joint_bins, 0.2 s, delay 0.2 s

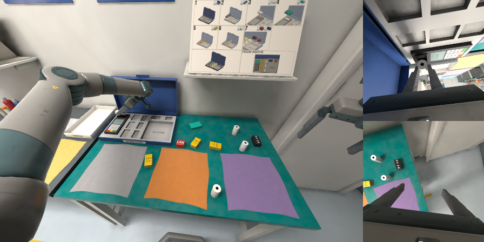R joints 106 78 -85 121 -86 102 -113, 479 -472 209, 15 -7 -99, -42 -91 0, 128. L joints 101 28 -127 68 72 -95 -50, 739 471 82, 0 77 -64, -100 0 0, 28. Torso joints 595. Base. Head 6 40. Camera 140 8 549, 76 8 -65, 11 -99 0

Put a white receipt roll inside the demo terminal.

128 128 128 128 128 128 128 255 126 128 128 127 127 129 129 0 128 128 128 128 128 128
